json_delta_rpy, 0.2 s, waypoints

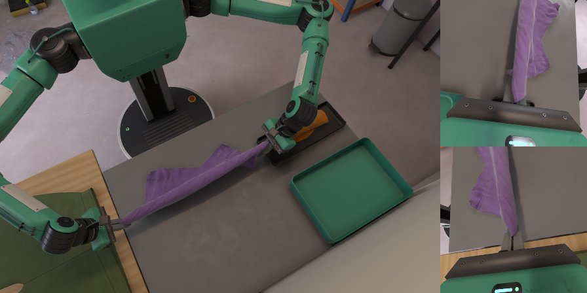R 598 -301 841, -1 58 -82, 100 -2 -3, 2. L 604 190 844, -1 -57 -82, -100 0 2, 2. Base. Camera 899 -113 1767, -38 19 -91, 49 87 -2

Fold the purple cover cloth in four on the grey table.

{"right": {"position": {"x": 46.2, "y": 2.0, "z": -10.4}, "rotation": {"roll": 0.0, "pitch": -0.5, "yaw": -0.3}, "grip": 0.00}, "left": {"position": {"x": 46.4, "y": -1.9, "z": -10.3}, "rotation": {"roll": -0.1, "pitch": -0.5, "yaw": 0.3}, "grip": 0.00}}
